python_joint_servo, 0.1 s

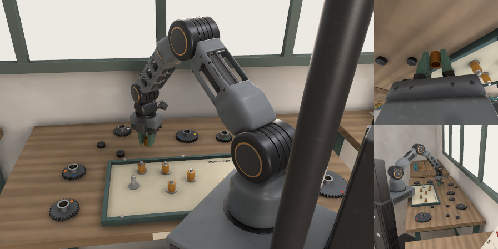R joints 17 48 91 0 40 59, 543 -147 62, 0 -1 -100, -97 -25 0, 23. Torso joints 579. Base. Camera -138 577 710, 50 -70 -51, -81 -59 2
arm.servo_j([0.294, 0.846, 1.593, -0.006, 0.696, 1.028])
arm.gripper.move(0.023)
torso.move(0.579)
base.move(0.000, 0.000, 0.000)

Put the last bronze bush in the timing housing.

arm.servo_j([0.239, 0.725, 1.719, -0.006, 0.692, 1.069])
arm.gripper.move(0.000)
